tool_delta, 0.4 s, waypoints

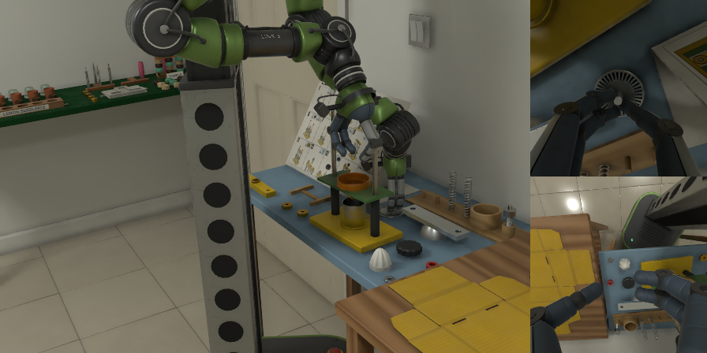R 151 451 1206, 0 100 0, -49 0 87, 36, tips 0 -27 129, 12 26 130, -12 26 130. L 290 706 1536, 0 100 0, 4 0 100, 1, tips 0 9 145, 12 -12 147, -12 -5 145. Base. Camera 732, -2 37 93, 100 7 0

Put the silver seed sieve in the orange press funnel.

R500500500t500500500i500500500m500499499 L520479387501500552499t500496498i500507498m500500500 B500500500
